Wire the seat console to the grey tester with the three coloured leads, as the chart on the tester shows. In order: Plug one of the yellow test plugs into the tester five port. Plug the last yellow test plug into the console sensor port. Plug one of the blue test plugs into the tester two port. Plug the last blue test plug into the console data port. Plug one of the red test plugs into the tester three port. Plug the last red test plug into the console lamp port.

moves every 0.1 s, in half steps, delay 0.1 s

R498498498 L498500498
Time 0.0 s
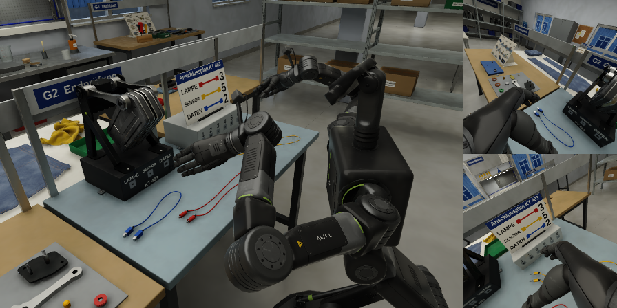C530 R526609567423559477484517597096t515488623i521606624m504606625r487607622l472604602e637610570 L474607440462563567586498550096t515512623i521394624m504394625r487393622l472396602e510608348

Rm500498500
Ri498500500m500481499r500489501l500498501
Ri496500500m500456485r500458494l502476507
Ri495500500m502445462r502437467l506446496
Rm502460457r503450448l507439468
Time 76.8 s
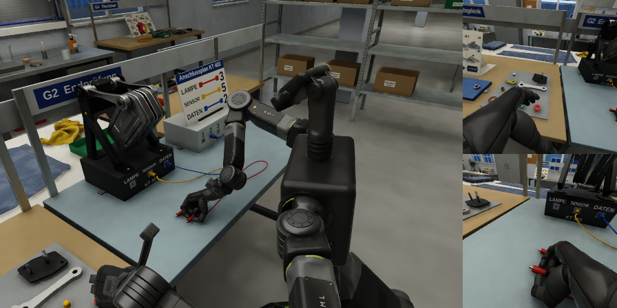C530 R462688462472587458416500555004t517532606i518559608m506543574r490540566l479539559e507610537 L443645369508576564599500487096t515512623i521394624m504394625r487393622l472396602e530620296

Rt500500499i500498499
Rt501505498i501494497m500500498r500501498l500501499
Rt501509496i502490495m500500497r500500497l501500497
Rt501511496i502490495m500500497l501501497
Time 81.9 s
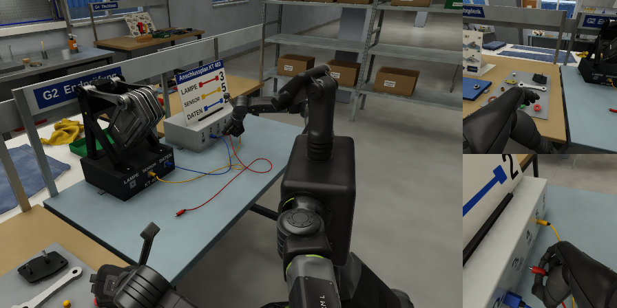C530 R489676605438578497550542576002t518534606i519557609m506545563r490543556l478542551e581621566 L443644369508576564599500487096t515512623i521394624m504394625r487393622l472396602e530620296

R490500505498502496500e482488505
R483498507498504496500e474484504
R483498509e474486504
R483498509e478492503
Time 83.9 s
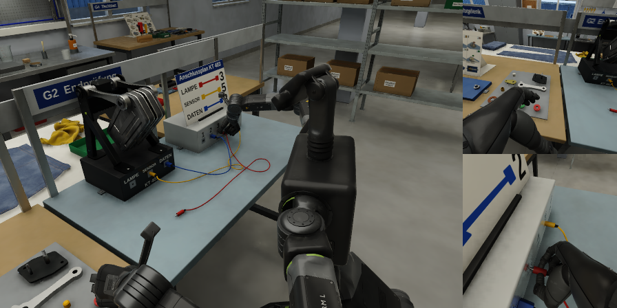C530 R483676609440580497552542574001t515535606i519557608m506545563r490543557l478542552e573617566 L443644369508576564599500487096t515512623i521394624m504394625r487393622l472396602e530620296

R477494508t507524484i506476481l500500499
R475494508
R475496508
hold
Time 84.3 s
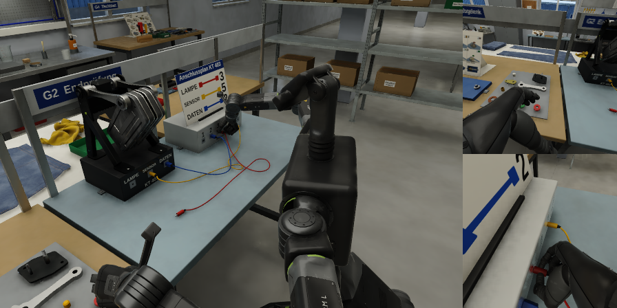C530 R482676610440580497553542574001t515535605i518557608m506545563r490543556l478542551e570617566 L443644369508576564599500487096t515512623i521394624m504394625r487393622l472396602e530620296

hold
hold
R490498503
R498500502
R502500500
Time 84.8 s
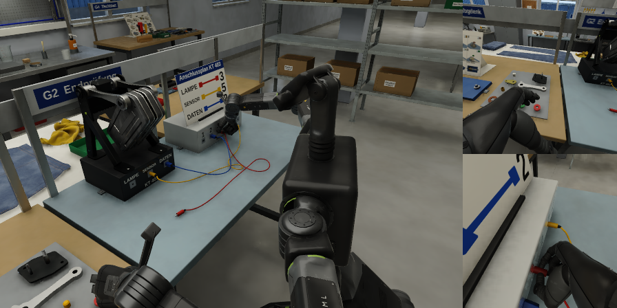C530 R482676610440580497553542574001t515535606i518557608m506545563r490543556l478542551e571617566 L443644369508576564599500487096t515512623i521394624m504394625r487393622l472396602e530620296

R504500498
R502500496
Rt505524484
Rt504521487i505479485r500501499
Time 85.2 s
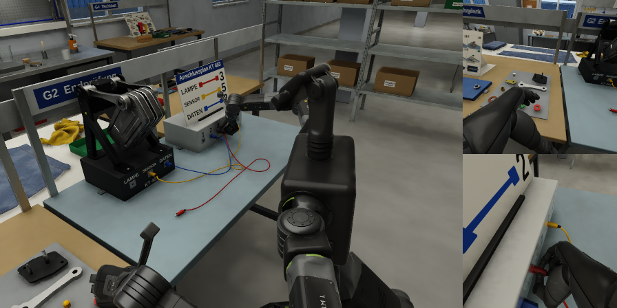C530 R482676609439580497552542574001t517535606i518557608m506545563r490543556l478542551e572617567 L443644369508577564599500487096t515512623i521394624m504394625r487393622l472396602e530620296

Rt503517490i504482488m500501499
hold
Rt503520488i505479486
Rt503522485i505478483m500500501
R500500500t502512494i503487493
R498500502t501500500i500499500m500499500
R496500502t500499500i500501500m500500499
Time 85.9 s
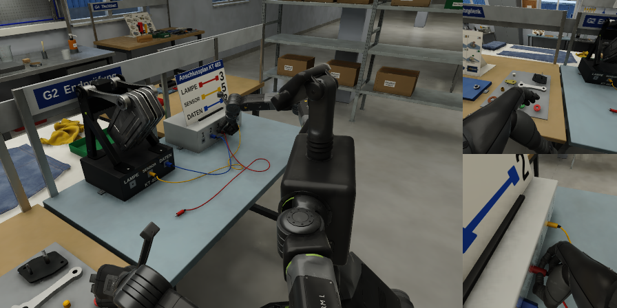C530 R482676609440580497552542574002t516535606i518557609m506545563r490543555l478542551e572617566 L443644369508577564599500487096t515512623i521394624m504394625r487393622l472396602e530620296

Rt500498500i500502500
Rt500498500i500502499
Rt501497501i500502500
Rt501493501i499507499m500499505r500498504l501499503
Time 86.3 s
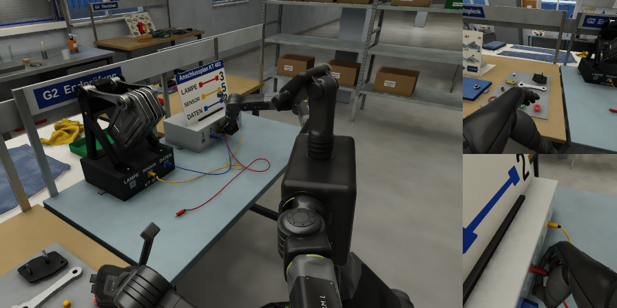C530 R482676609440580497552542574006t516532606i518560608m506546562r490543555l478542551e571617566 L443644369508576564599500487096t515512623i521394624m504394625r487393622l472396602e530620296

Ri499506499m500498507r500499503l500499503
Rt500498499i499503499m500499506r500498507l501498506
R506492496500498500500t500502499m500500506r500499504l500499503
R527474484502492500500m500500506
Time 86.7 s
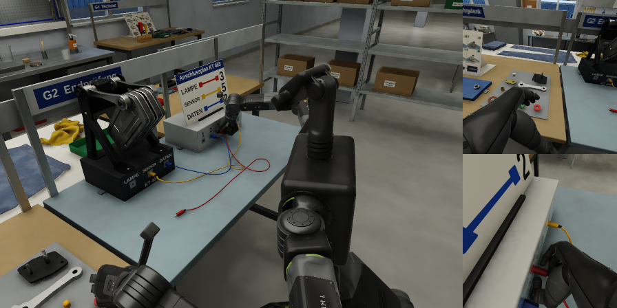C530 R482676609440580497552542574013t517527606i517566608m506544568r490541561l478540555e572617566 L443644369508576564599500487096t515512623i521394624m504394625r487393622l472396602e530620296

R545458463506480504500r500500502l500500502
R546458435513464509500
R534468408517454513500m500500501r500500502
R518478383519450515500r500500502l501500502
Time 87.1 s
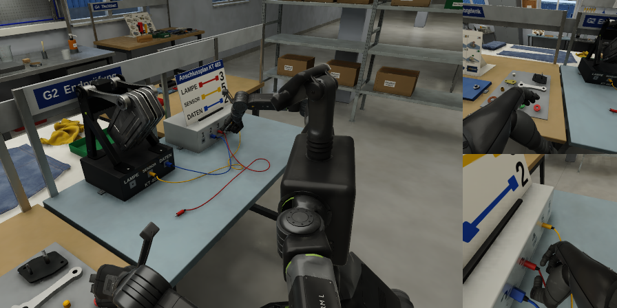C530 R489670601438578492538539584011t517529606i517565607m506544574r490541564l478540558e588623564 L443644369508576564599500487096t515512623i521394624m504394625r487393622l472396602e530620296

R503486368517454515500t500498500i500501500e568542477
R491494361515458513500e543532485
R481496360513462513500r500499501l500499501e521518491
R477500360511466511500e502502498
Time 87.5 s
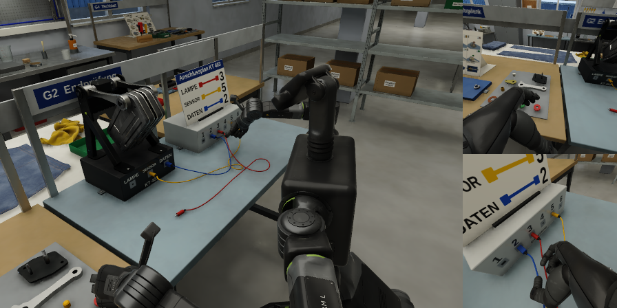C530 R490667576435573482508531595013t517527606i517566608m506544574r490541565l479540559e598629561 L443644369508576564599500487096t515512623i521394624m504394625r487393622l472396602e530621296

R471502364509468509500e480490507
R463504371508470505500
R452506378508470503500
R438506386508470503500
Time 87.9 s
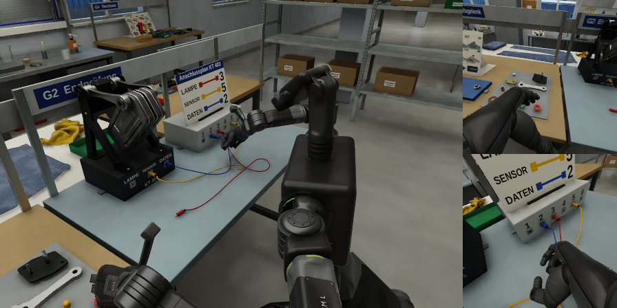C530 R484667549435572473487524596013t517527606i517566608m506544574r490540566l479539560e590625564 L443644369508576564599500487096t515512623i521394624m504394625r487393622l472396602e530620296

R426508385508470503500
R424508381510472503500
R428510373510472501500
R437512359510470501500
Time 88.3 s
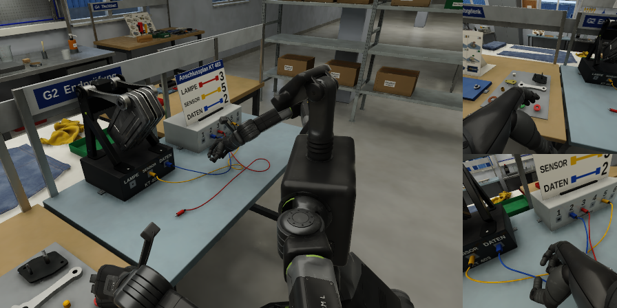C530 R471669527440573466468517593013t517527606i517566608m506544574r490540566l479539560e564615566 L443644369508577564599500487096t515512623i521394624m504394625r487393622l472396602e530620296

R450514354510470499500e340470465
R464516353512470499500e345478451
R476518354514468501500e354484440 Le500498500
R489524359514464501500e372494435
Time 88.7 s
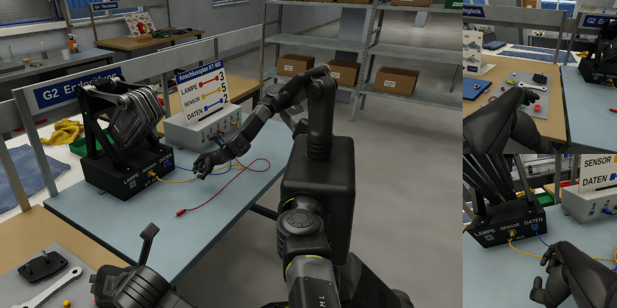C530 R462672499448576461450511586013t517527606i517566608m506544574r490540566l479539560e534611558 L442645369508577564599500487096t515512623i521394624m504394625r487393622l472396602e530621297

R496526375514462503500
R494532409514464503500
R488528443512468503500
R490518475506480502500
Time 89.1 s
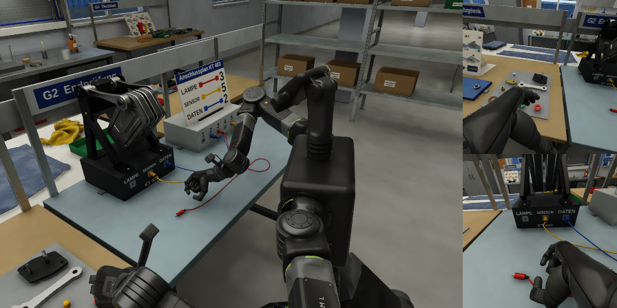C530 R460678476457579457431502573013t517527606i517566608m506544574r490540566l479539560e518612548 L442645369508576564599500487096t515512623i521394624m504394625r487393622l472396602e530620296

R496508494502490502500
R500502500500496500500
hold
hold
